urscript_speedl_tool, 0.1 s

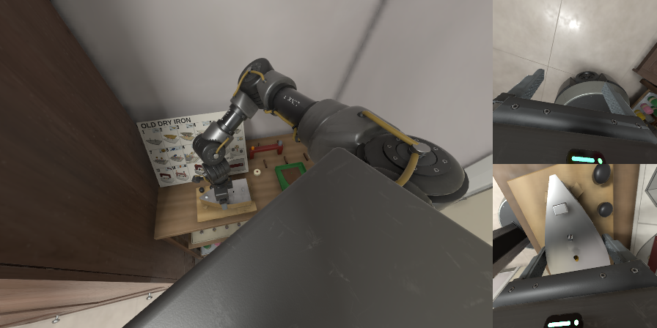R -98 678 313, 0 100 0, -20 0 98, 99. L -277 1039 -445, 0 100 0, -32 0 95, 110. Base. Head -40 55. Camera 1526, 0 82 57, 100 0 0

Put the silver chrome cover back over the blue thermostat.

speedl(in_tool([0.000, 0.000, 0.000, 0.00, 0.00, 0.00]), a=5) # right
rq_move(0) # right
speedl(in_tool([0.000, 0.000, 0.000, 0.00, 0.00, 0.00]), a=5) # left
rq_move(0) # left
set_base([0.000, 0.000, 0.00])
set_head([0.00, 0.00])
